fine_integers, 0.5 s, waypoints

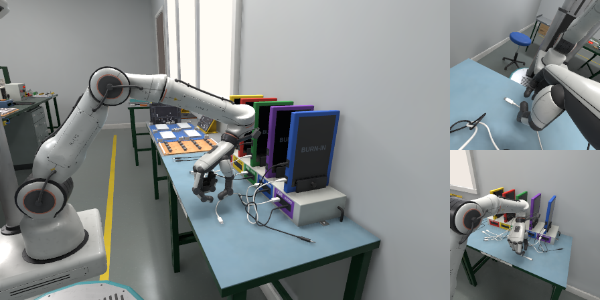R 517 -170 47, 0 -26 -97, -100 9 -2, 3, tips 24 48 155, 25 85 157, 9 61 105, -14 57 94, -30 55 85. Base. Camera 187 -812 452, 47 83 -30, 88 -48 2
51661,-16992,4703,19884,-21779,2824,341,2426,4844,15469,2529,8509,15656,857,6119,10513,-1362,5670,9378,-2984,5534,8509,0,0,0

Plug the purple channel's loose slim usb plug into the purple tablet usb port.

51289,-17096,4286,19442,-22032,2582,365,2393,4809,15448,2495,8429,15711,842,6134,10541,-1373,5632,9333,-2945,5533,8509,-7,-5,-2
